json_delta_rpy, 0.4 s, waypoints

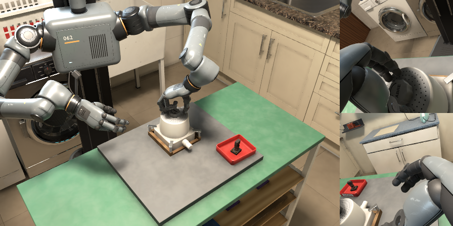R 563 23 217, -15 80 -58, 98 19 1, 69, tips 17 4 124, 27 89 125, 6 89 125, -13 40 66. L 525 245 162, 1 0 -100, 55 83 0, 55, tips 17 -11 124, 27 -82 125, 6 -83 125, -13 -41 63. Camera 1435 -117 945, -73 27 -63, 35 94 0

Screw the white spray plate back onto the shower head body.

{"right": {"position": {"x": -0.3, "y": 0.0, "z": 0.1}, "rotation": {"roll": -0.1, "pitch": 0.0, "yaw": -0.1}, "grip": 0.71, "thumb": {"thumb_x": -0.3, "thumb_y": -0.4, "thumb_z": 0.1}, "index": {"index_x": 0.4, "index_y": 0.4, "index_z": 0.0}, "middle": {"middle_x": 0.0, "middle_y": 0.0, "middle_z": 0.1}, "ring": {"ring_x": -0.1, "ring_y": 0.1, "ring_z": -0.1}}, "left": {"position": {"x": -1.9, "y": 0.1, "z": -0.7}, "rotation": {"roll": -0.4, "pitch": 0.4, "yaw": 50.9}, "grip": 0.54, "thumb": {"thumb_x": 0.0, "thumb_y": -0.5, "thumb_z": 0.0}, "index": {"index_x": -0.3, "index_y": 0.2, "index_z": 0.0}, "middle": {"middle_x": 0.0, "middle_y": 1.2, "middle_z": -0.5}, "ring": {"ring_x": -0.1, "ring_y": 0.6, "ring_z": 3.4}}}
